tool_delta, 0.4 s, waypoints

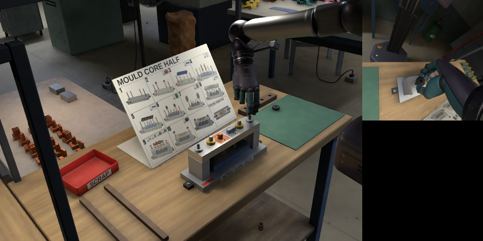R 184 553 1006, 0 100 -1, 3 -1 -100, 21, tips 16 29 124, 24 66 125, 6 64 125, -10 42 56, -22 42 51. Base. Camera 702, -3 50 86, 100 6 0

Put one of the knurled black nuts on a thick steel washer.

R499500508500501500486t502523492i498488496m500489495r500499501l500500500 B500500500
